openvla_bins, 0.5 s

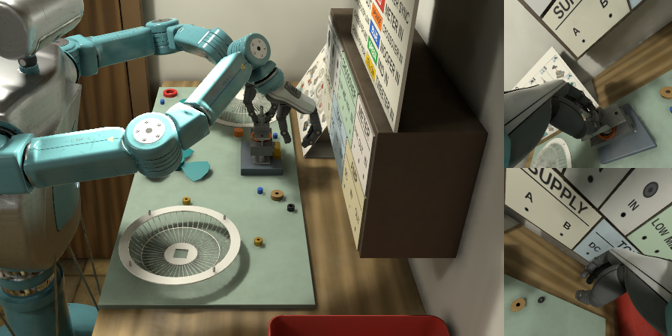R 98 -64 1283, -1 84 54, 98 11 -16, 24, tips 15 28 124, 24 66 125, 6 66 126. L 25 -135 1524, 3 84 54, -98 14 -16, 17, tips 15 -30 124, 24 -62 125, 7 -63 124. Base. Camera 1671, 1 -84 -54

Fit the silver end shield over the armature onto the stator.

128 128 128 128 128 128 63 128 128 128 128 128 128 128 128 128 129 125 126 128 129 127 5 128 128 128 128 128 128 128 127 128 128 128 128
